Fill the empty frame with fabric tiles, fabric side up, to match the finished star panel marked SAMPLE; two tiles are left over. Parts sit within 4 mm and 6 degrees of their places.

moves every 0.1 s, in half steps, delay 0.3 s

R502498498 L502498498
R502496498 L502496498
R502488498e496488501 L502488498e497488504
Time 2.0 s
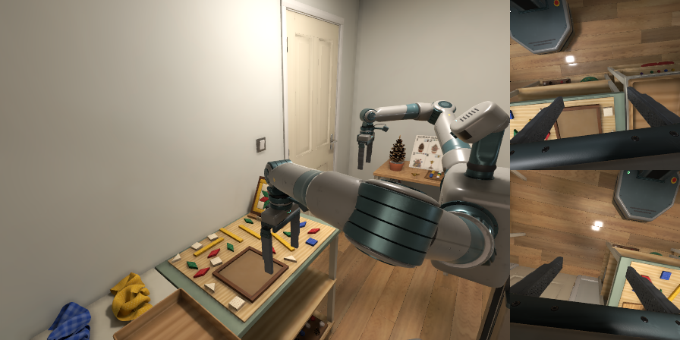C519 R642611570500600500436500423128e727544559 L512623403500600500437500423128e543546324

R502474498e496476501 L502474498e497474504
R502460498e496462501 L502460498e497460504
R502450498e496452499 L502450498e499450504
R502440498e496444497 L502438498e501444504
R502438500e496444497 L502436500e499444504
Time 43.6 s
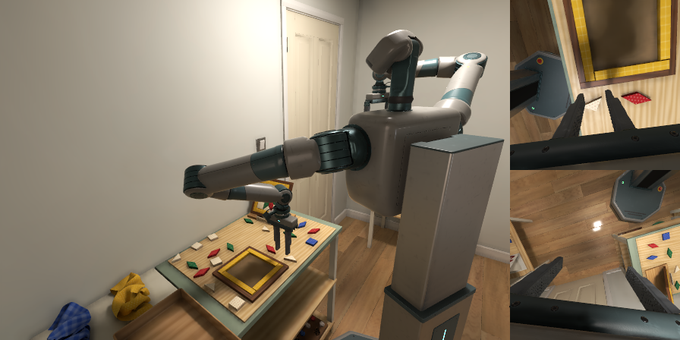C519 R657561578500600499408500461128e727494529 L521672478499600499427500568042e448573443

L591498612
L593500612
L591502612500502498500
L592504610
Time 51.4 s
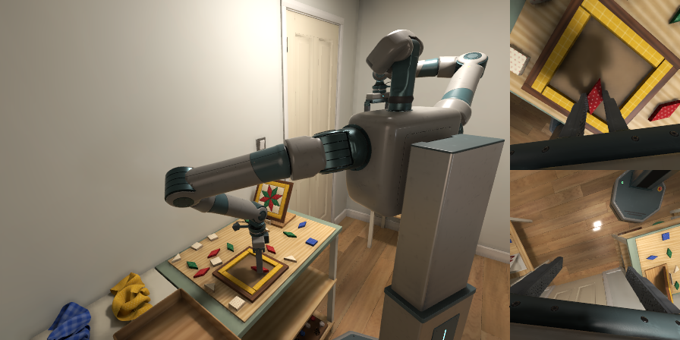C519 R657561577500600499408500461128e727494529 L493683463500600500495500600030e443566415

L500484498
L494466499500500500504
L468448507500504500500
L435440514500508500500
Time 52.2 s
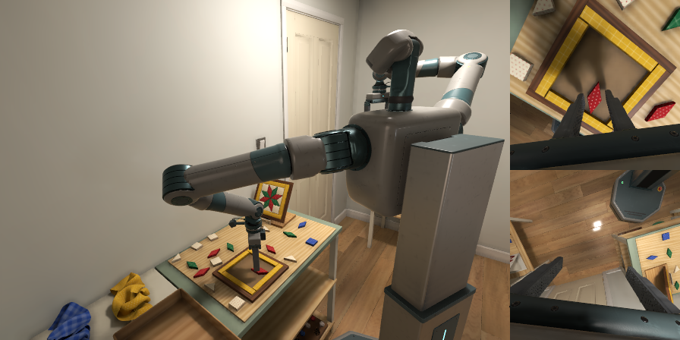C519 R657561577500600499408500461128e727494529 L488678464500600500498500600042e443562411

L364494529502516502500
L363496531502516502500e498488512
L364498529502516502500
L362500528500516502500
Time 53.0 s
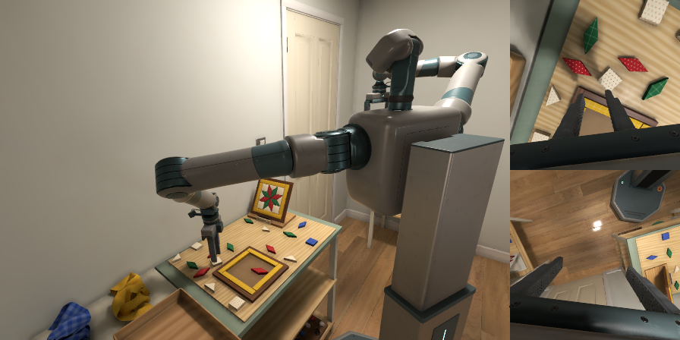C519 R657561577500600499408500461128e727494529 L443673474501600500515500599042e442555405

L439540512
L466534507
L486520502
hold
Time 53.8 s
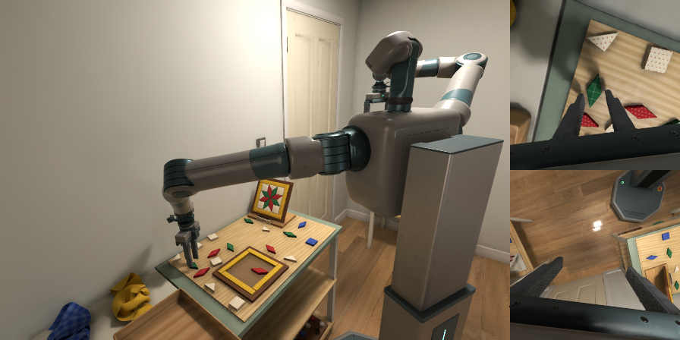C519 R657561577500600499408500461128e727495528 L418683479500600500525500597042e442560419

L502518498
L502520498
L502514500
L502506498
hold
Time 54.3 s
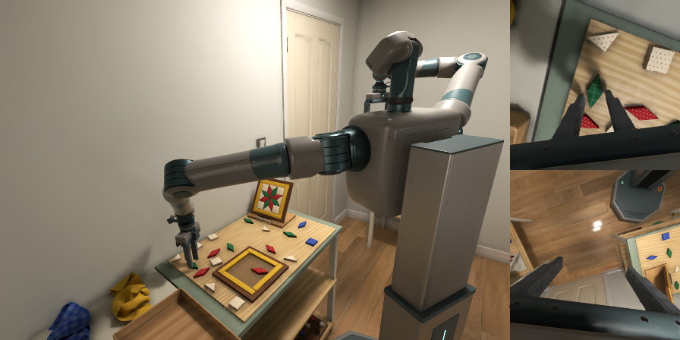C519 R657561577500600499408500461128e727495528 L418684479500600500525500597042e442561419

hold
L502498498500500500460
L502498500500500500460
L502498500500500500460
L500498500500500500490
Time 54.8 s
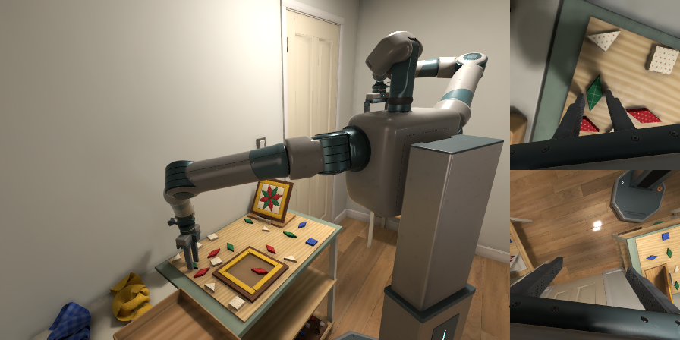C519 R657561577500600499408500461128e727495528 L418687479500600500525500597042e442562420

L500488498500500500490
L500474498500500500490
L517452497500494500500
L543434495500484500500
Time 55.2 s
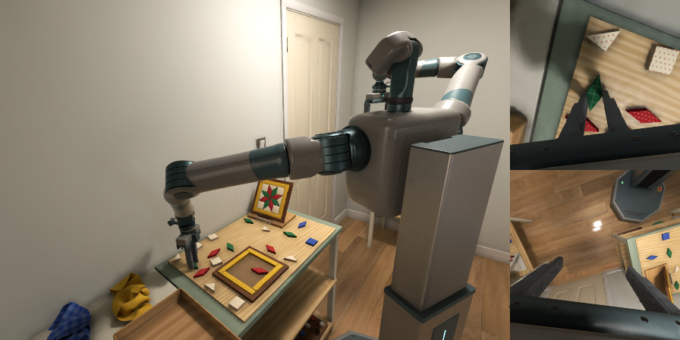C519 R657561577500600499408500461128e727495528 L418687479500600500525500597030e442562420

L572432491500470500500
L597446489500460500500e499468455
L613466488500454500500e501480470
L619482489500452498500e501490482
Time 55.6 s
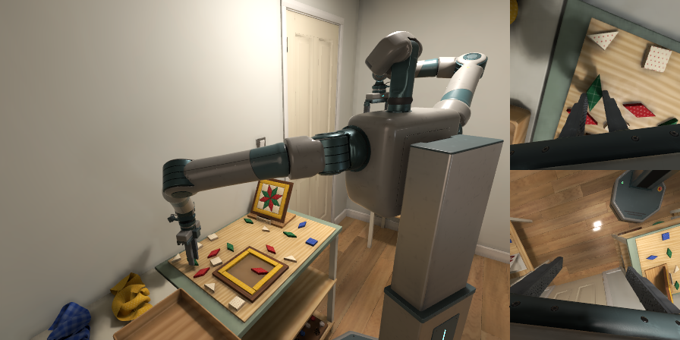C519 R657561577500600499408500461128e727495528 L420680479500600500522500598030e442559416

L621490489500452498500
L622496487500450498500
L622496487500450498500
L622498487500450498500
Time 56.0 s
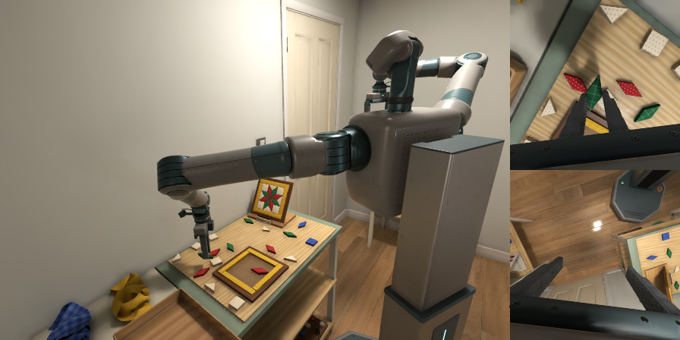C519 R657561577500600499408500461128e727494529 L438673477499600500497500600030e442555409

L622498487500450498500
L622500487500450498500
L620502487500450498500e500518536
L619506489500452500500
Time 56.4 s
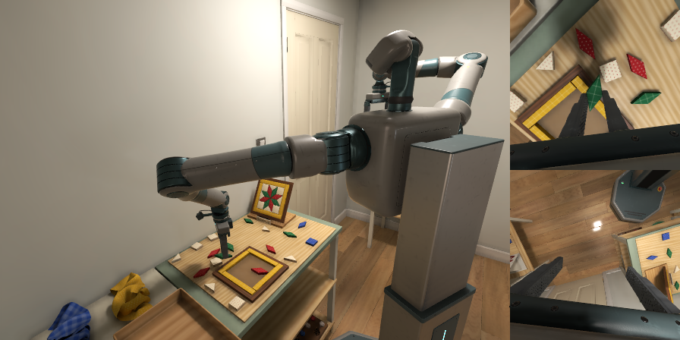C519 R657561577500600499408500461128e727494529 L458673475499600500468500595030e442556408

L613514488500454500500
L603526488498458498500
L579534490500468498500
L550536494500480498500
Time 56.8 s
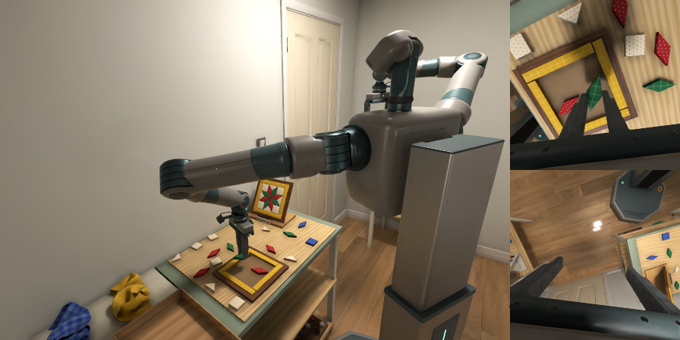C519 R657561577500600499408500461128e727494529 L478673474499600500442499582030e442559413

L525528496
hold
hold
hold
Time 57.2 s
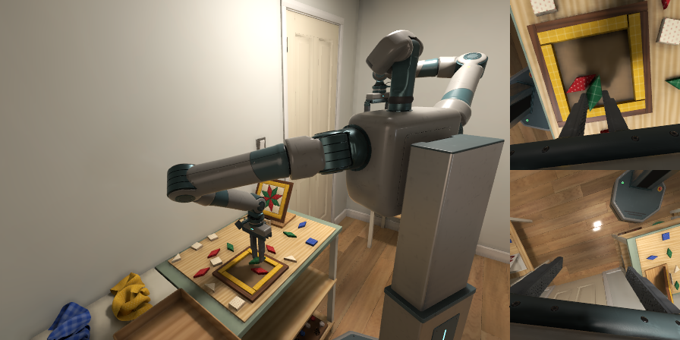C519 R657561577500600499408500461128e727494529 L493679472500600500427500568030e443566421

hold
L500502498
L498508500500498502500
L498518500
L500526498
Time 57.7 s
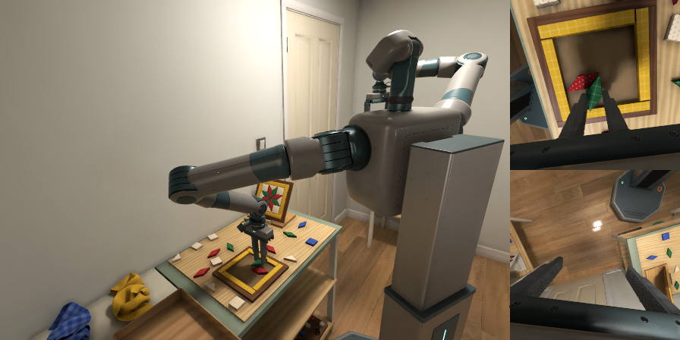C519 R657561577500600499408500461128e727494529 L494681472500600500426500567030e443567422

L500522498
L500512498500500500510
L500504498500500500508
hold
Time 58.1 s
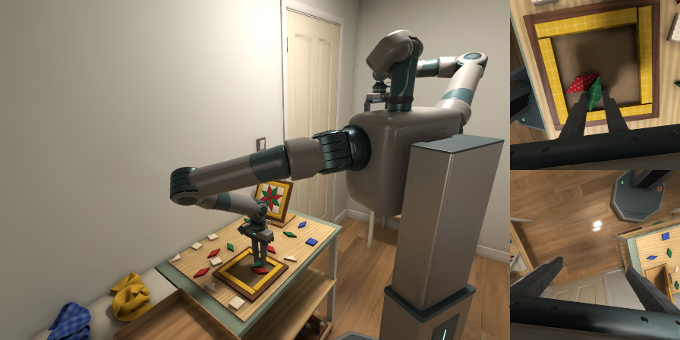C519 R657561577500600499408500461128e727494529 L494684472499600500426500567030e444569423

hold
L500496498
L500484500
L494468499500500500504
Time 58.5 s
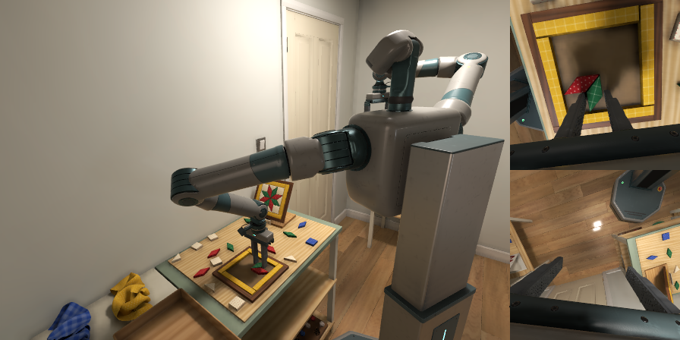C519 R657561577500600499408500461128e727494529 L494685472499600500425500567038e444570423

L468450497500496500500
L436442494500492500500e491448446
L402450492500488500500
L380466491500486500500
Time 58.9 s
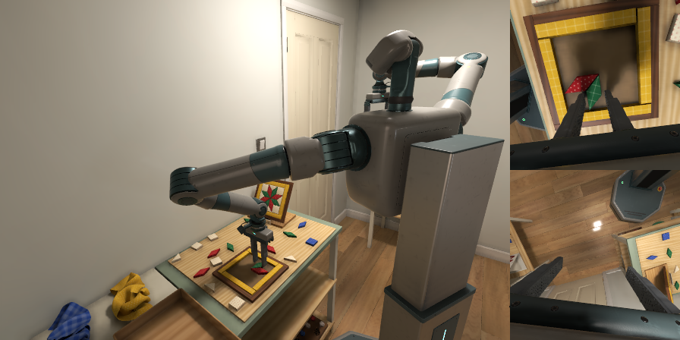C519 R657561577500600499408500461128e727494529 L493682472499600500426500567042e444569423

L368480489500484500500
L364488490500484500500
L364494490500484500500
L364500490502484500500
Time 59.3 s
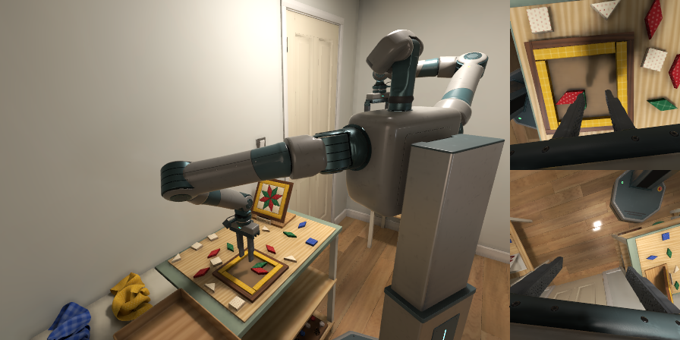C519 R657561577500600499408500461128e727494529 L476675471500600499421500561042e442560412

L364508490502482500500
L366516491502482502500e500498500
L382526491500486502500e497500520
L404536493500488502500e498510528
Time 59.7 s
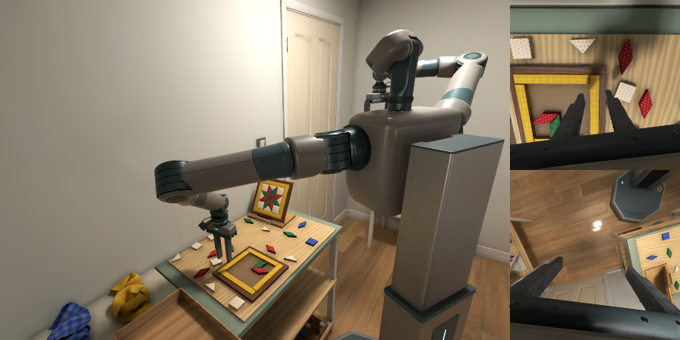C519 R657561577500600499408500461128e727494529 L453674470501600500416501554042e443557402

L436536494e498514528
L466532497
L488520498
hold
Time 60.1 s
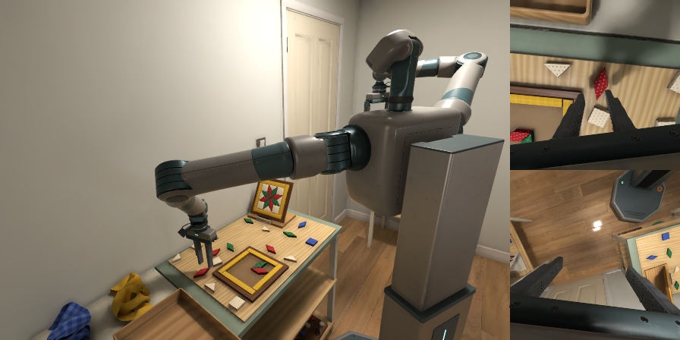C519 R657561577500600499408500461128e727494529 L434679469501600500411501546042e443557403

hold
hold
hold
hold
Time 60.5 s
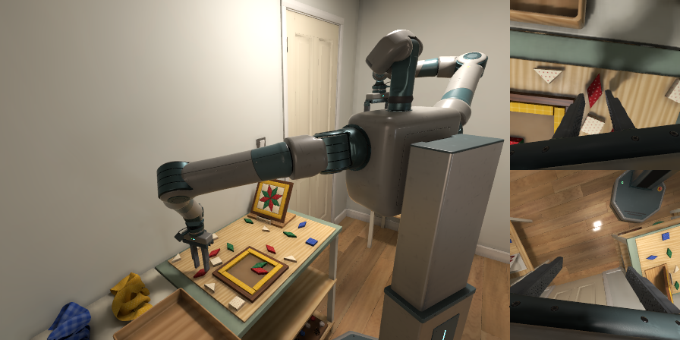C519 R657561577500600499408500461128e727494529 L431683468500600500411500545042e443559406

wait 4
L502508500
L502518500
L502520500
L500514498
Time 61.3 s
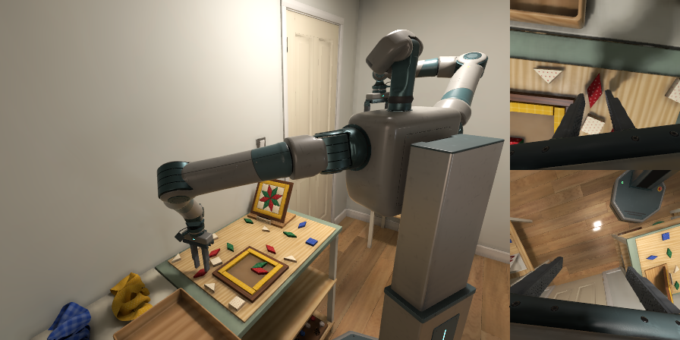C519 R657561577500600499408500461128e727494529 L431683468500600500411500545042e443559406

L500506498
hold
hold
L502498498502500500460
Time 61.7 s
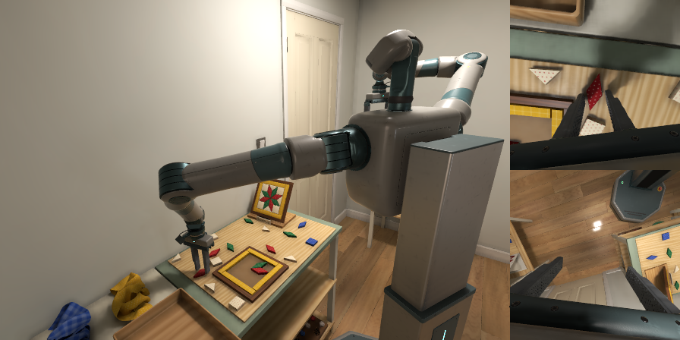C519 R657561577500600499408500461128e727494529 L431686469500600500411500545042e443560408

L502498498500500500460
L500498498500500500470
hold
L500496500
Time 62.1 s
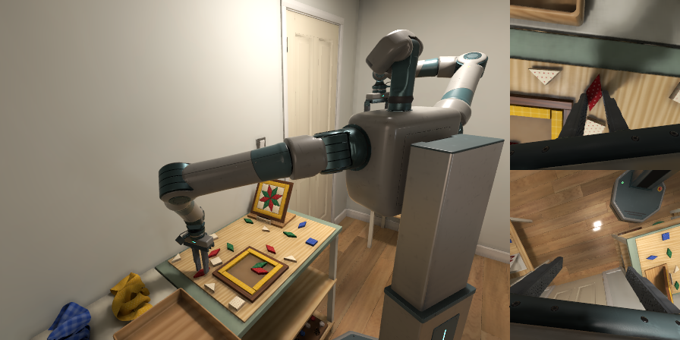C519 R657561577500600499408500461128e727494529 L431686469500600500411500545030e443560408

L502484498
L506470499500498500500
L522450502500494500500
L545438507500488500500
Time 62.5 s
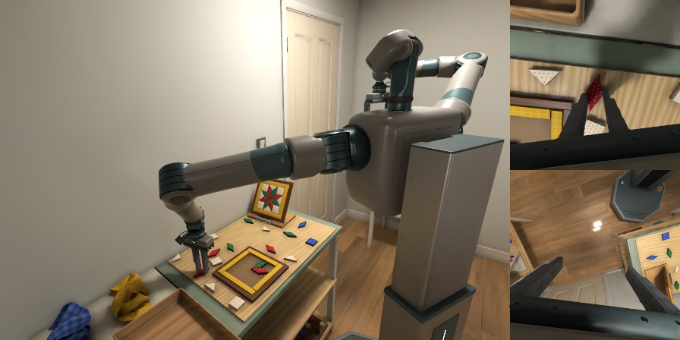C519 R657561577500600499408500461128e727494529 L431686469500600500411500545030e443560408

L579442513500480500500
L605458517500472500500
L622474520500468500500
L628486521500466500500e497506532
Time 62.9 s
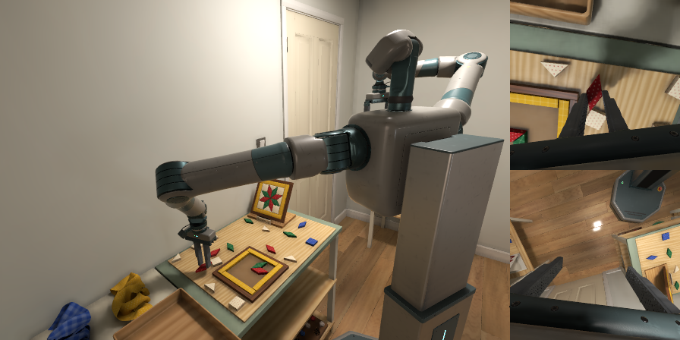C519 R657561577500600499408500461128e727494529 L435678469500600500409500541030e443558404

L630494521500466498500e495506542
L630498521500466498500
L631502519500466498500
L627506518500466498500
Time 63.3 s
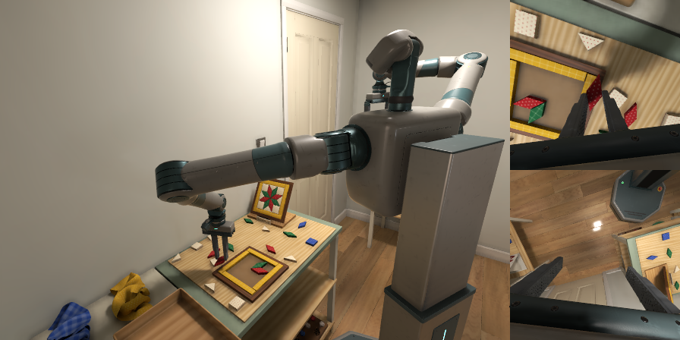C519 R657561577500600499408500461128e727494529 L455674473499600500403499524030e443557404

L613516518500470498500
L589526512500476498500
L557530509500484500500
L532528503
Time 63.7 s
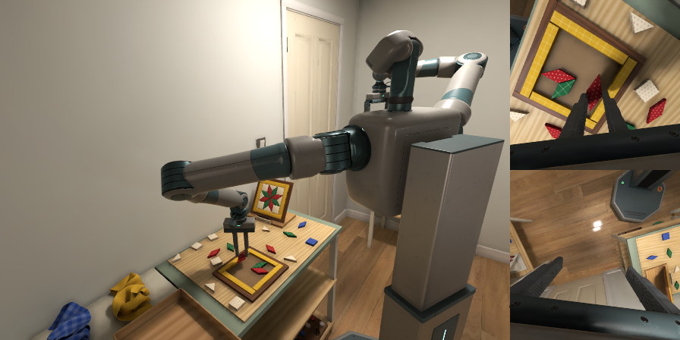C519 R657561577500600499408500461128e727494529 L477675476499600500400499504030e442560413

L514518500
hold
hold
hold
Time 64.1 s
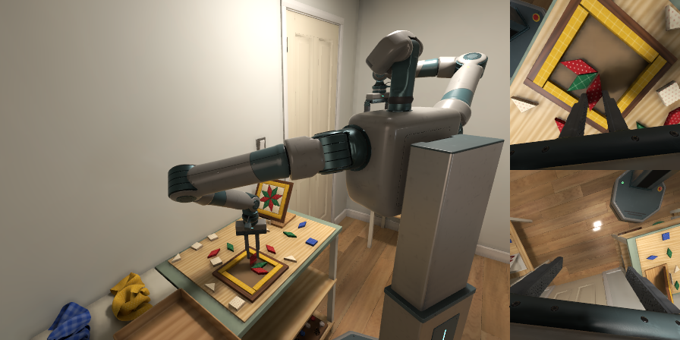C519 R657561577500600499408500461128e727494529 L487680478500600500400500495030e443566422

hold
hold
L498500498
hold
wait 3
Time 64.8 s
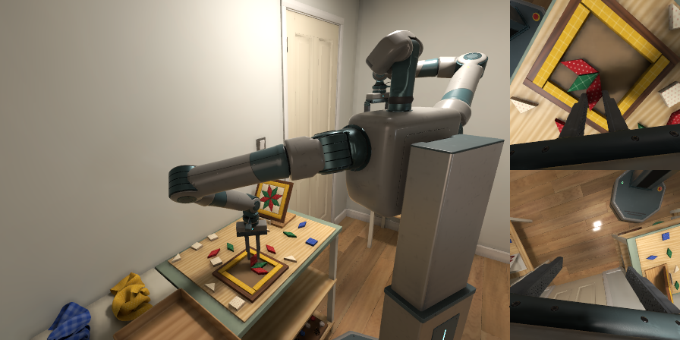C519 R657561577500600499408500461128e727494529 L487681478500600500400500495030e443567422

L500502500
L500506500
L500516500
L500524498
L500522498
L500512498500500498510
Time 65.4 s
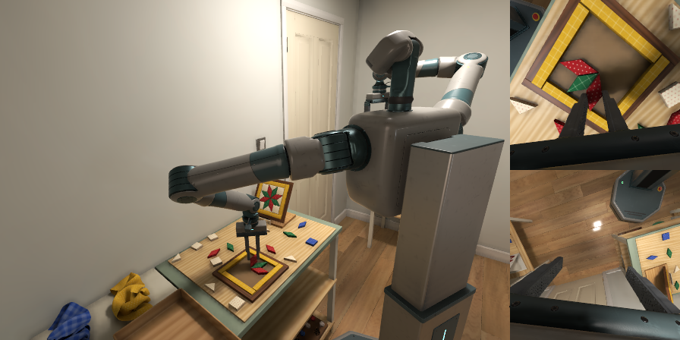C519 R657561577500600499408500461128e727494529 L486682478500600500400500495030e443567422

L500504500500500498508
hold
hold
L502496498
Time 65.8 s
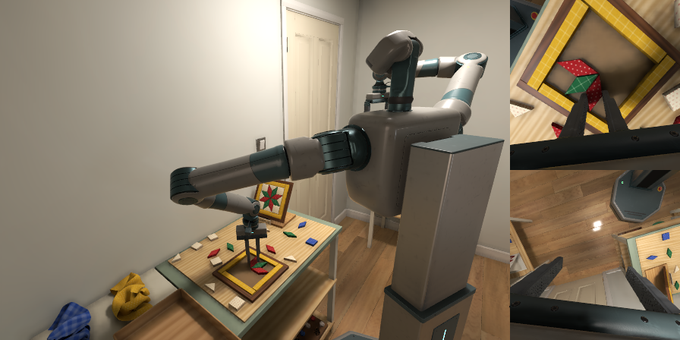C519 R657561577500600499408500461128e727494529 L486685478500600500400500495040e444569423

L502482498e498488502
L501466504502498500504e496478499
L497446534502494502500e497474518
L495436568500492502500
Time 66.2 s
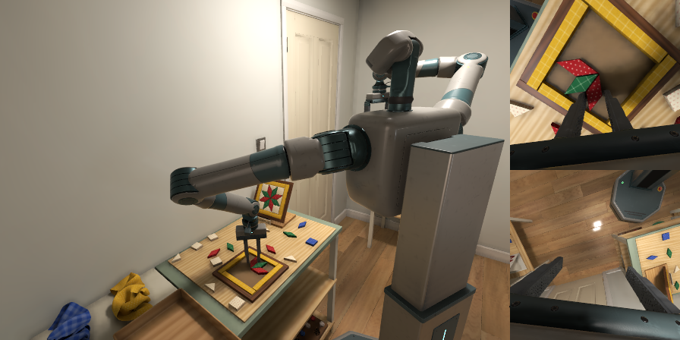C519 R657561577500600499408500461128e727494529 L486685478501600500400501495038e443568423

L491442604500488500500
L490458626500486500500
L490476638500484500500
L489486642500484500500e524504615
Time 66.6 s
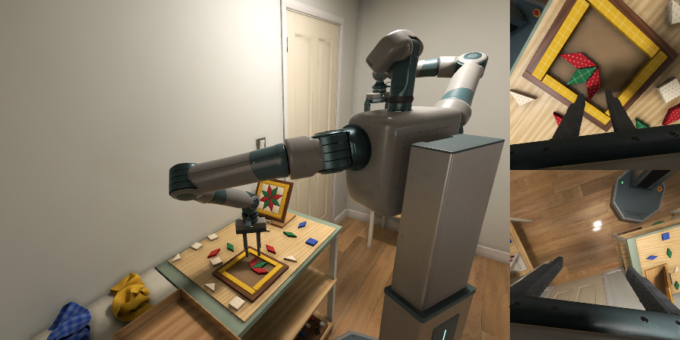C519 R657561577500600499408500461128e727494529 L486678483500600500400500492042e443565425

L491492642500484500500e530506616
L489494642500484500500e536508615
L489496642502484500500e543514612
L489498642502484502500e549514611
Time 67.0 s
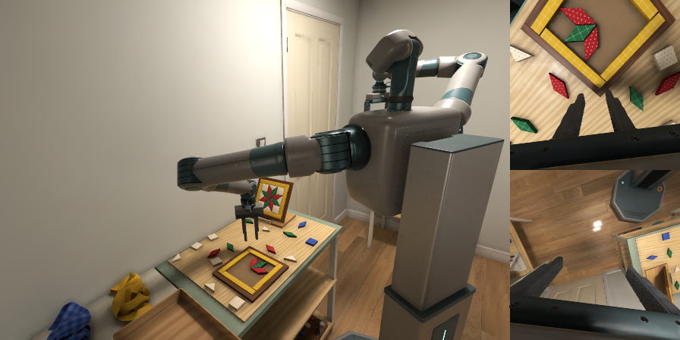C519 R657561577500600499408500461128e727494529 L484673506500600500401500484042e445565441

L489500642502484502500e557516612
L487502642502484502500e565518614
L485510641502484500500
L484520637502484500500
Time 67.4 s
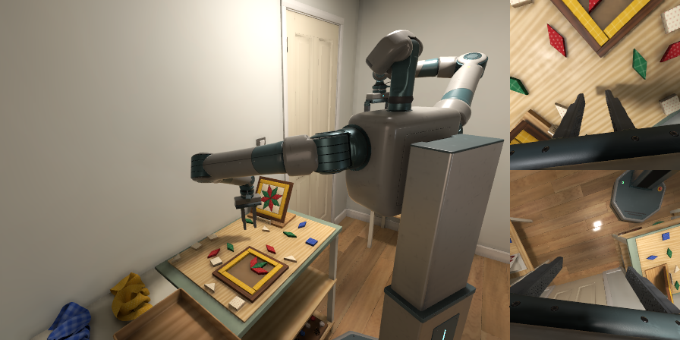C519 R657561577500600499408500461128e727494528 L482672530501600499403500474042e452566460

L487536617502486500500
L491546596502488502500
L494546560
L499538532
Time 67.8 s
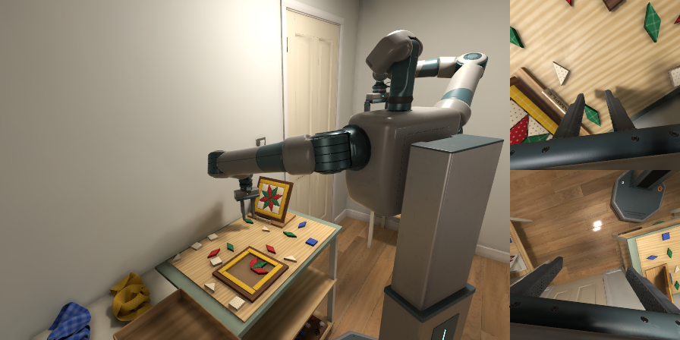C519 R657561577500600499408500461128e727494528 L480674555501600499406500465042e464570479

L500524510
hold
hold
L499500496502500500500
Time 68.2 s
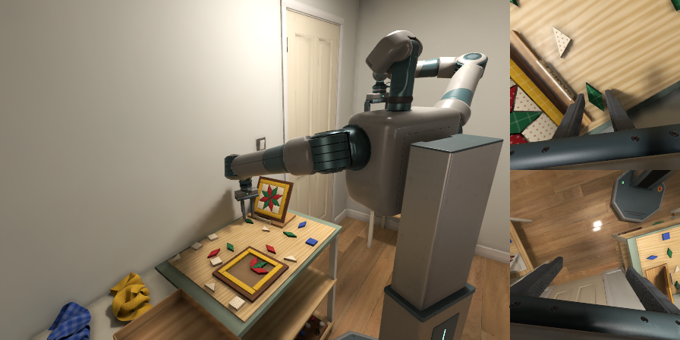C519 R657561578500600499408500461128e727494528 L479682568501600499408500460042e477579491

L499500496
hold
L498506498
L498516498
